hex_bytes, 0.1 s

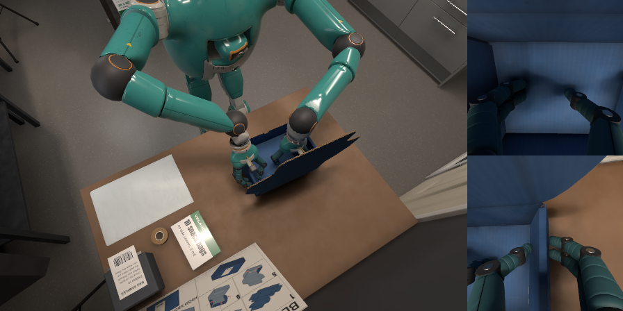R 71 767 247, 26 88 -39, -89 6 -45, 23, tips 0 -28 145, 12 13 145, -12 13 145. L 203 788 335, 3 100 -5, -92 1 -39, 60, tips 0 39 146, 12 -38 146, -12 -38 147. Base. Camera 808, 1 92 40, 100 -1 0

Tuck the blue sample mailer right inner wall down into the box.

7FD80A8097E98067FBFD98008337E48007D57E18007D07E18008008008008008007FD800800800800800800800800800800800800
